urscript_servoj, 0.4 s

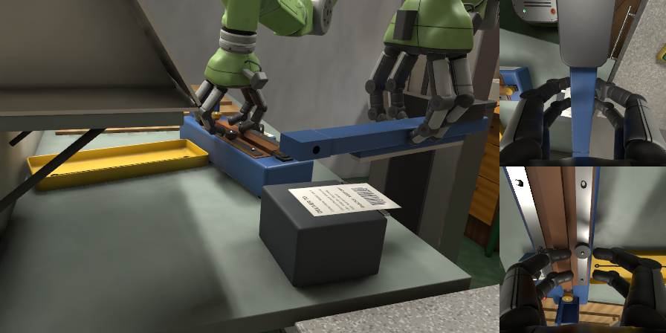R joints -33 39 9 56 117 140 154, 555 65 75, 1 -17 -98, 100 3 0, 28, tips 19 -22 130, 18 22 130, -18 22 130, -18 -22 130. L joints 26 -7 80 41 117 152 0, 483 396 160, 0 0 -100, 1 100 0, 29, tips 18 22 146, 18 -23 146, -18 -23 146, -18 22 146. Torso joints 824. Base. Camera 926 731 292, -50 -79 -35, -85 52 5
servoj([-0.5727, 0.6811, 0.1599, 0.9782, 2.0417, 2.4444, 2.6958]) # right
rq_move(199) # right
set_thumb([0.019, -0.022, 0.130]) # right
set_index([0.018, 0.022, 0.130]) # right
set_middle([-0.018, 0.022, 0.130]) # right
set_ring([-0.018, -0.022, 0.130]) # right
servoj([0.4578, -0.1155, 1.3954, 0.7184, 2.0359, 2.6521, -0.0013]) # left
rq_move(197) # left
set_thumb([0.018, 0.022, 0.146]) # left
set_index([0.018, -0.023, 0.146]) # left
set_middle([-0.018, -0.023, 0.146]) # left
set_ring([-0.018, 0.022, 0.146]) # left
set_torso([0.824])
set_base([0.000, 0.000, 0.0000])

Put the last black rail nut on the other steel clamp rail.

servoj([-0.5548, 0.5585, 0.3547, 1.0194, 1.8721, 2.6342, 2.3519]) # right
set_middle([-0.018, 0.022, 0.131]) # right
set_ring([-0.018, -0.021, 0.130]) # right
servoj([0.4569, -0.1201, 1.4034, 0.7180, 2.0324, 2.6560, -0.0038]) # left
rq_move(226) # left
set_thumb([0.018, -0.011, 0.129]) # left
set_index([0.019, 0.023, 0.118]) # left
set_middle([-0.017, 0.023, 0.118]) # left
set_ring([-0.017, -0.024, 0.117]) # left
set_base([0.000, 0.000, 0.0001])
